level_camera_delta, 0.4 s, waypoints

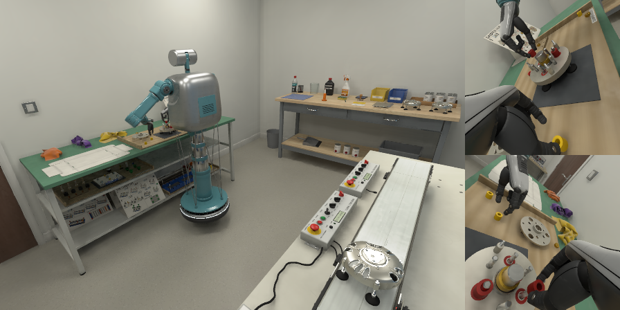R -666 621 2266, 0 100 0, -95 0 -32, 7, tips 15 31 125, 15 63 126, 6 44 67. L -748 665 2039, 0 100 1, -2 1 -100, 21, tips 15 -22 124, 16 -72 125, 6 -44 74. Base. Camera 739, -2 41 91, 100 4 0

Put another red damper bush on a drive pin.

R500508501500500500493t501508498i501492498m500500501 L500500500500500500499t500500500i500500500m499500499
